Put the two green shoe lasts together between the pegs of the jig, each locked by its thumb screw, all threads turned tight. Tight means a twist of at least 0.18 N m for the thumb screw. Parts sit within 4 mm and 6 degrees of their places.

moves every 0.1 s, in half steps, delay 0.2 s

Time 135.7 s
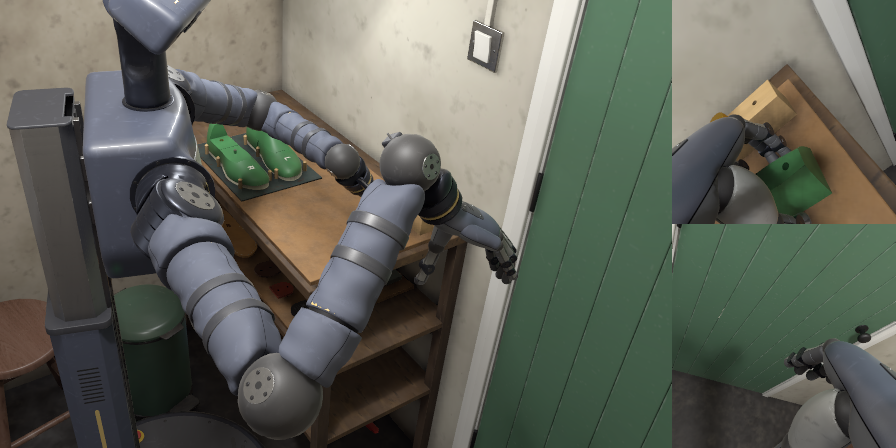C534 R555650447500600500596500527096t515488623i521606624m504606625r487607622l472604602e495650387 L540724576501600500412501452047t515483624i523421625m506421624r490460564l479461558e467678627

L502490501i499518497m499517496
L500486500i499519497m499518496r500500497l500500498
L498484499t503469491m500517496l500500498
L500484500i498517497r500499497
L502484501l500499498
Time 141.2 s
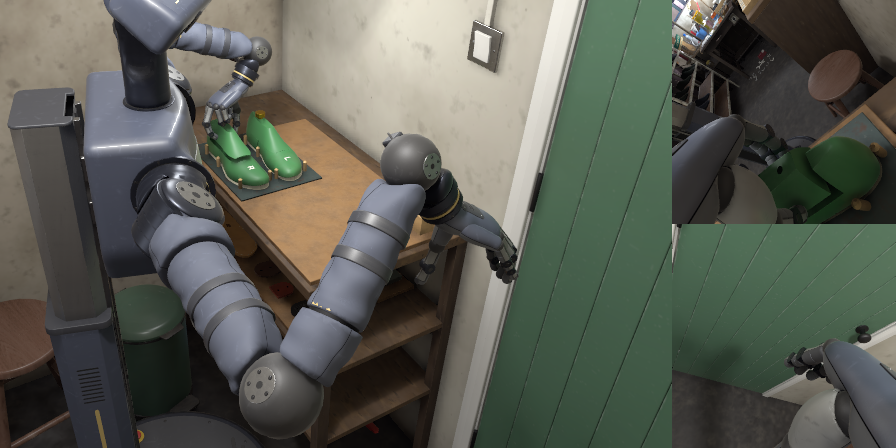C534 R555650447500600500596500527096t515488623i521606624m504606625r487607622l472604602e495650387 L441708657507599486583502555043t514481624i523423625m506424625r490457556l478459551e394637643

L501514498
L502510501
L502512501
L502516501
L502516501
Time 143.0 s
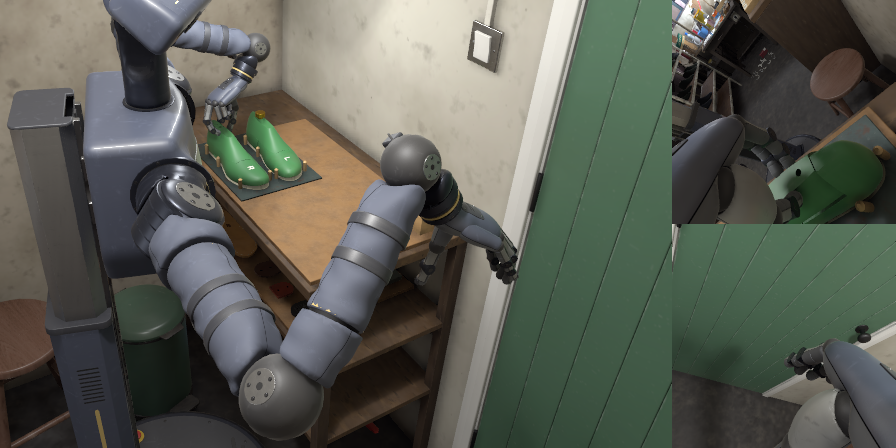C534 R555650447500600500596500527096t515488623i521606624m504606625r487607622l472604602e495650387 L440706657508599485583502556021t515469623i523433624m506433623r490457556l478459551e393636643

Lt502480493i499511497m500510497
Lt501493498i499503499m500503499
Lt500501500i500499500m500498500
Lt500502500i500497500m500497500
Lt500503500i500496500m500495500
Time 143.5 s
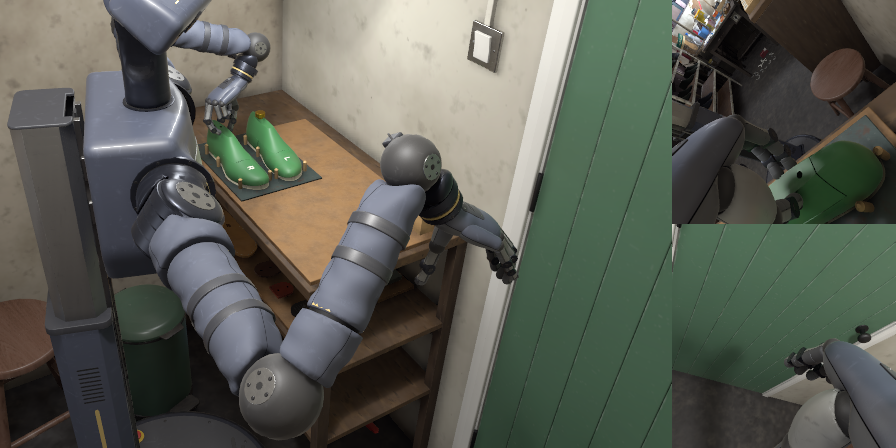C534 R555650447500600500596500527096t515488623i521606624m504606625r487607622l472604602e495650387 L440706657508599485583502556021t515470623i524434625m506435624r490457556l478459551e393636643

L500502500t500504500i500496500m500495500
Lt500507500i500494500m500496501r500501502l500500503
Lt500507501i500497501m500497502r500502506l500501503
Li500498501m500497502r500501504l501502506
Lm500498501r500501503l500501504
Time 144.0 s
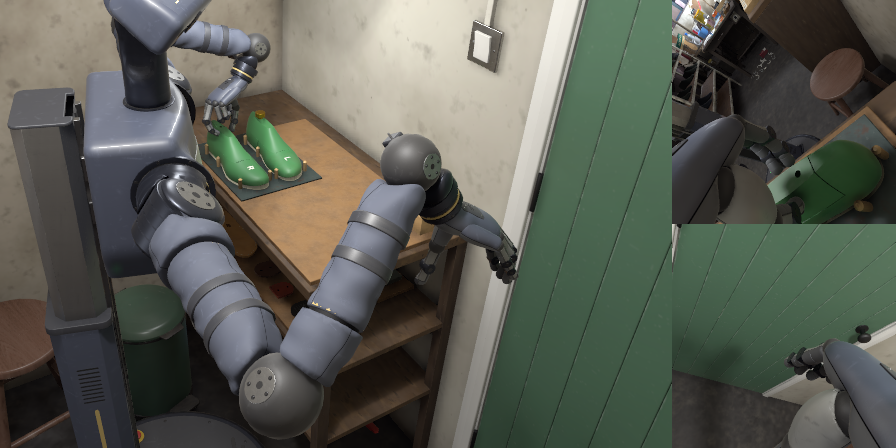C534 R555650447500600500596500527096t515488623i521606624m504606625r487607622l472604602e495650387 L440706657508599485583502556032t515475623i524428625m506429624r490457557l478459551e393636643

L500496500r500500502l500500503
L504482497l500500502
L512466495500494500500t501499500m500501500r500500502
L536462482502480501500r500500502
L562464466502468501500r500500502l501500501
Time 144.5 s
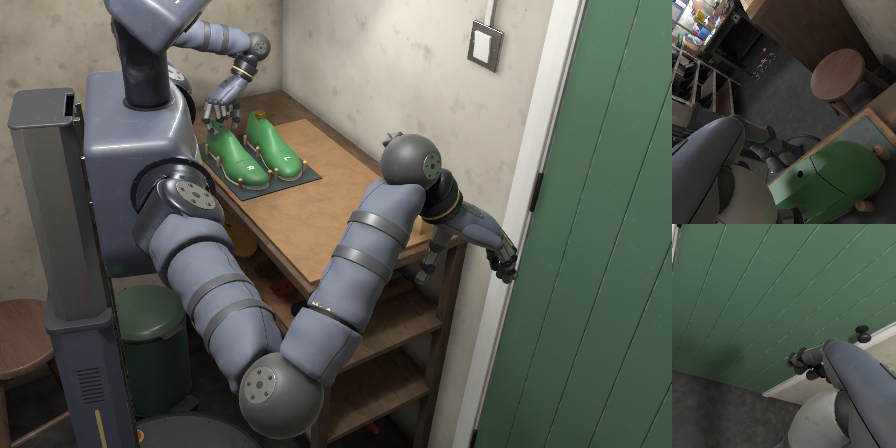C534 R555650447500600500596500527096t515488623i521606624m504606625r487607622l472604602e495650387 L441704657508599485583502556040t514481624i524426626m506426625r490459562l478460557e393636643

L586474453501456503500r500500502
L600482447503448504500l501500501
L603488444503444504500
L603492444501444503500r500501501
L603496444501444503500
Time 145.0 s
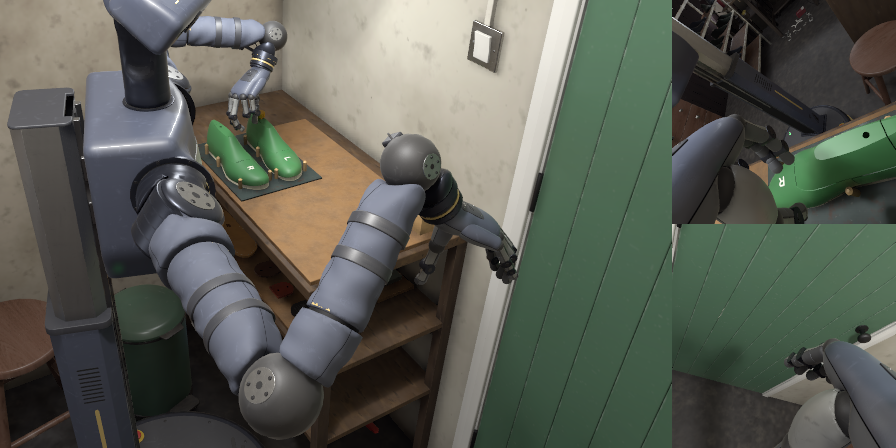C534 R555650447500600500596500527096t515488623i521606624m504606625r487607622l472604602e495650387 L459696647510599491560502580038t515480624i524426626m506427625r490459565l479460559e400640645

L606500443503444504500
L606502443503444504500
L606504443501442503500
L606504443501442503500e554512504
L607504446499444502500e557510501
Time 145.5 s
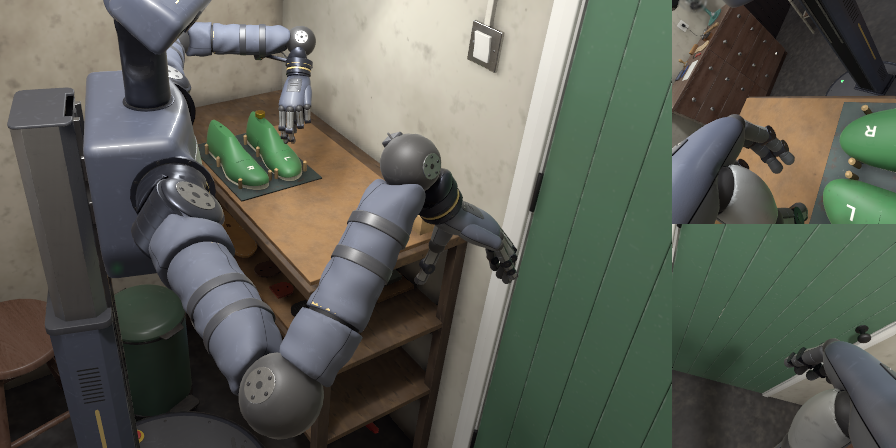C534 R555650447500600500596500527096t515488623i521606624m504606625r487607622l472604602e495650387 L488695632508600498510501599038t515480624i524426626m506427625r490460566l479461559e414646648

L607506446500444500500e556516499
L607508446501444503500
L605508445499444502500
L607510446499442502500
L605510445499442502500
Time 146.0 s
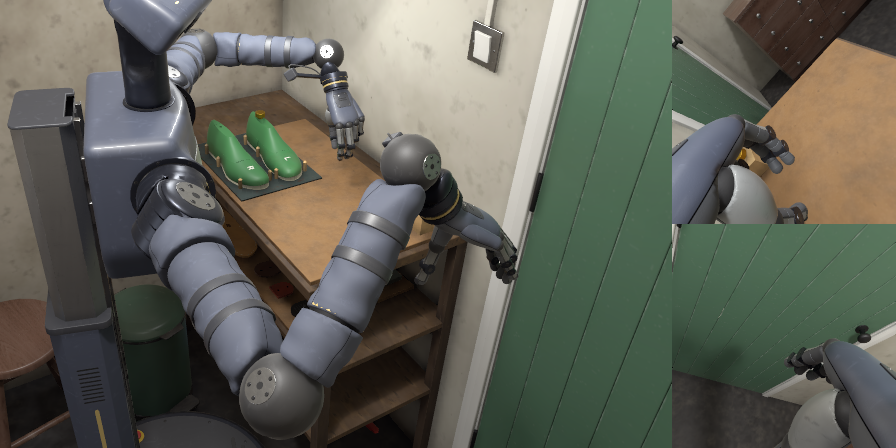C534 R555650447500600500596500527096t515488623i521606624m504606625r487607622l472604602e496650387 L515696618505600501462501593038t515480624i524426626m506427625r490460566l479460559e431651648

L605510445499444502500
L595512451499450502500
L584510457498456499500
L564508469500466500500
L546504480501476498500
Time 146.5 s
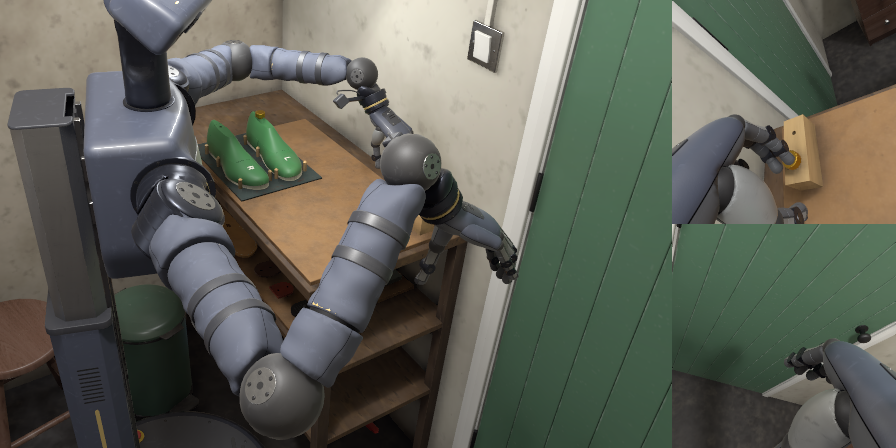C534 R555650447500600500596500527096t515488623i521606624m504606625r487607622l472604602e496650387 L546699601500600500418499557038t515480624i524426626m506427625r490460566l479460559e453654643

L522504491501488498500
hold
hold
hold
hold
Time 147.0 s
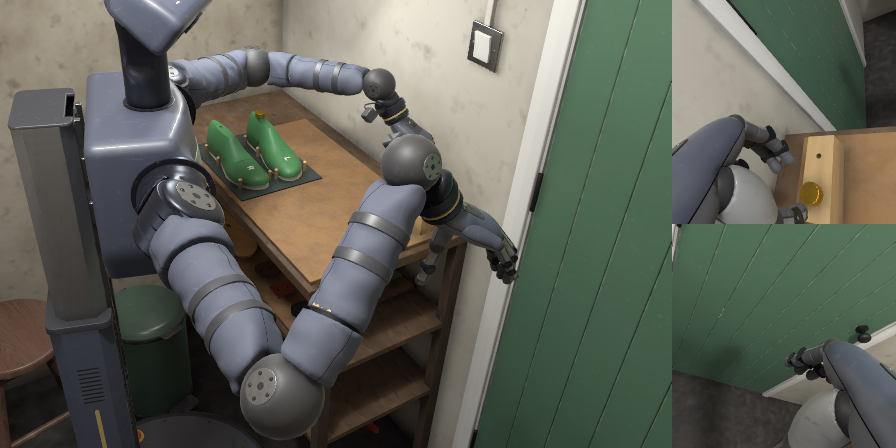C534 R555650447500600500596500527096t515488623i521606624m504606625r487607622l472604602e496650387 L556700596500600500409500541038t515480624i524426626m506427625r490460566l479460559e462655638

hold
L500518500e500500500
L500536500
L499546502
L498548499t500497500i500505500m500504500
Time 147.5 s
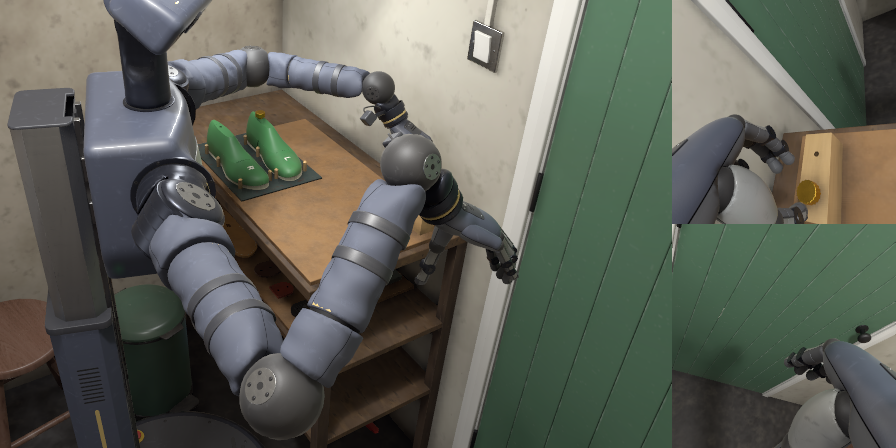C534 R555650447500600500596500527096t515488623i521606624m504606625r487607622l472604602e496650387 L556703596500600500409500541038t515480624i524426626m506427625r490460566l479460559e462655638

L500536500t500496500i500506500m500505500
L500520500t500496500i500506500m500505500
L500508500t500496500i500505500m500505500
Lt500497500
L500500500t500497500
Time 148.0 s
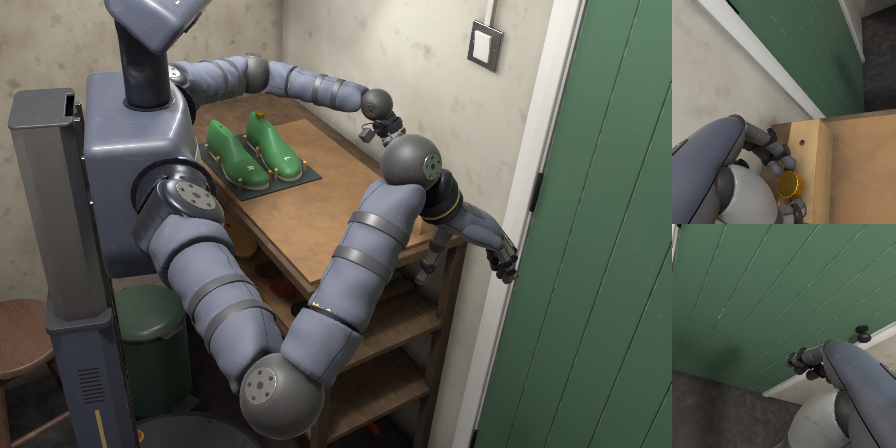C534 R555650447500600500596500527096t515488623i521606624m504606625r487607622l472604602e496650387 L556712596500600500409500541029t515476624i524432626m506432625r490460566l479460559e461659638

Lt500496500i500505500m500505500
Li500506500m500505500
Lt500496500i500506500m500505500
Lt500494499i500503499m500502499
Lt501480494i499508497m500507496r500499498l500500498
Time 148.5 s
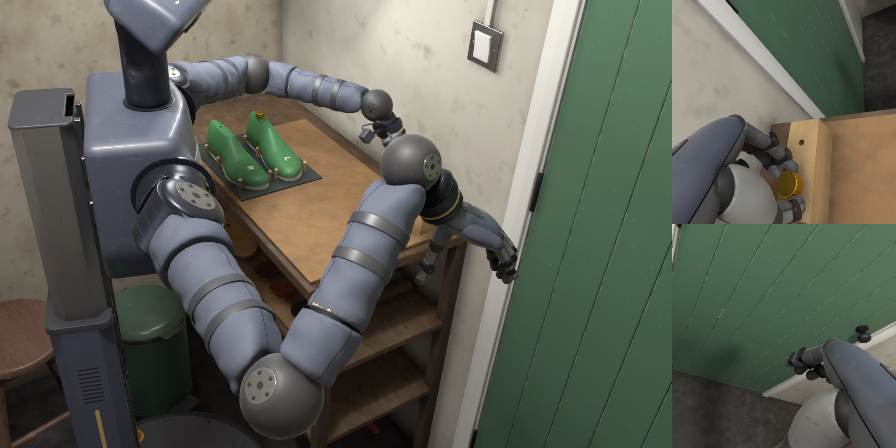C534 R555650447500600500596500527096t515488623i521606624m504606625r487607622l472604602e496650387 L556712596500600500409500541021t515473625i524438626m506438626r490460566l479460559e461659638

Lt503469488i498513494m499512493r500500497
Lt504468487i497515494m499514493l500500497
Lt504468487i497517494m499516493r500500497
Lr500500497l501499498
Li497518493l501499498
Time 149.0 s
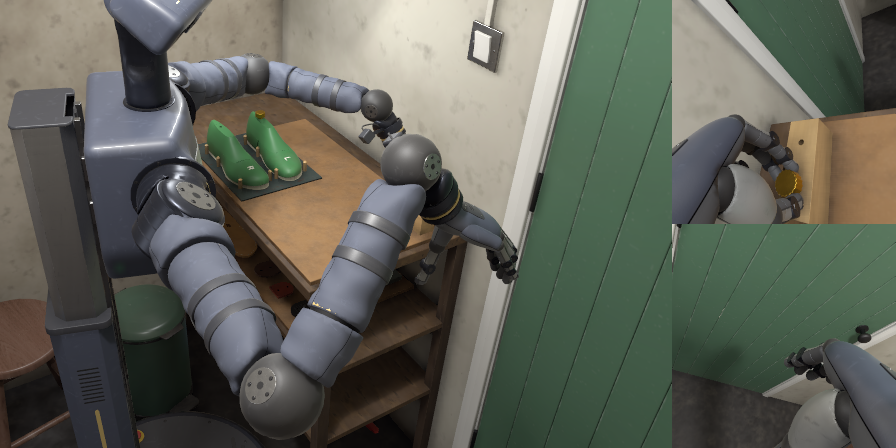C534 R555650447500600500596500527096t515488623i521606624m504606625r487607622l472604602e496650387 L556712596500600500409500541017t515470624i524438625m505438625r490460563l479460557e461659638

Lr500500497l501499498
L500498500
L500490500r500499497l500500498
L500476500
L500458500r500499498l500500498
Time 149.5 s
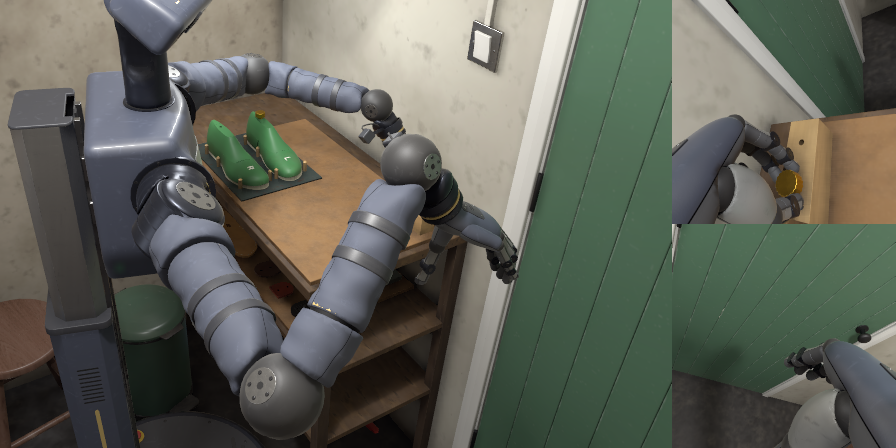C534 R555650447500600500596500527096t515488623i521606624m504606625r487607622l472604602e496650387 L556712596500600500409500541017t515470624i525439626m505439625r490460559l479459554e461659638

L495440502500498500500
L477428511500492500500
L455426524500482500500r499499499l500499499e455460527
L427440540500470500500
L406460550500462500500
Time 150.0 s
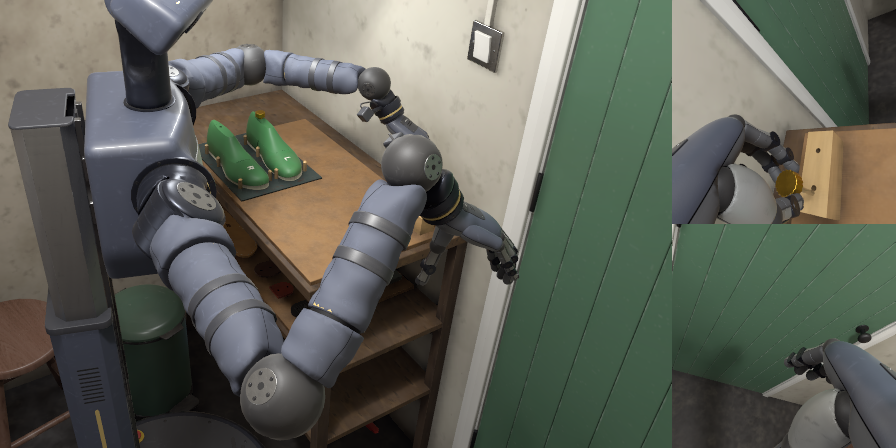C534 R555651447500600500596500527096t515488623i521606624m504606625r487607622l472604602e496650387 L553697598500600500407500537017t515470624i525439625m505439625r490459557l479459552e459655640

L399472555500460500500r500499499
L398478557499458502500
L398486557499458502500
L398488557499458502500
L399488560501456503500
